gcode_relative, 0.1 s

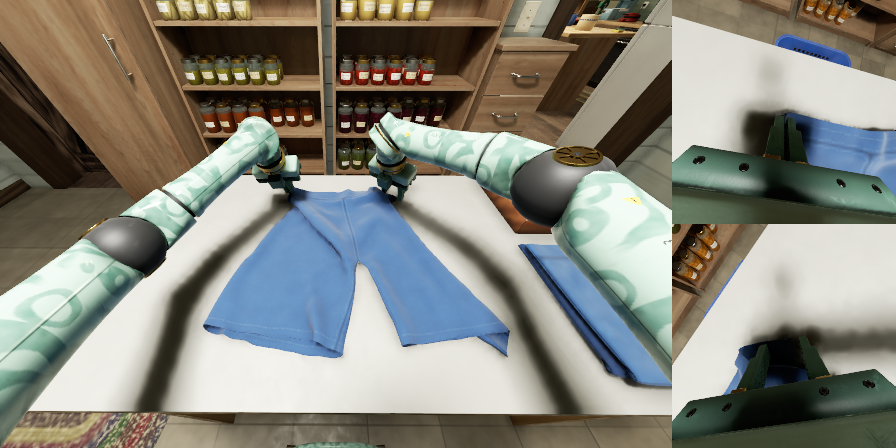R 718 -165 30, 28 -24 -93, -65 -76 0, 42. L 734 137 35, 41 -11 -90, -4 -99 10, 3. Base. Head 0 46. Camera 201 0 432, 70 0 -72, 0 -100 0

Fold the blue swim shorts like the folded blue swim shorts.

T2 G91 G1 X0.0 Y0.0 Z0.0 A0.0 B0.0 C0.0 S0.0
